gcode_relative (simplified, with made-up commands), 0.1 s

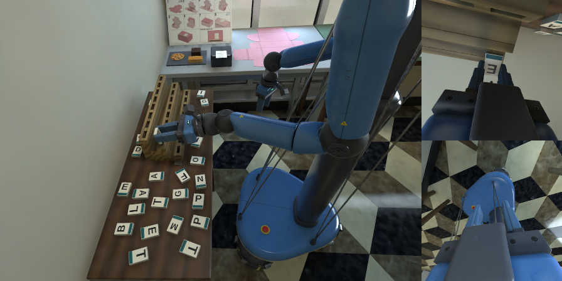R 186 -205 804, 7 1 -100, -48 -87 -4, 44. L 505 190 960, 96 21 -21, -22 98 0, 31. Base. Camera 193 660 1489, 19 -65 -73, -97 -23 -5

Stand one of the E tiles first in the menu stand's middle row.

T2 G91 G1 X-1.2 Y-0.5 Z-1.5 A0.7 B-2.5 C0.0 S15.7
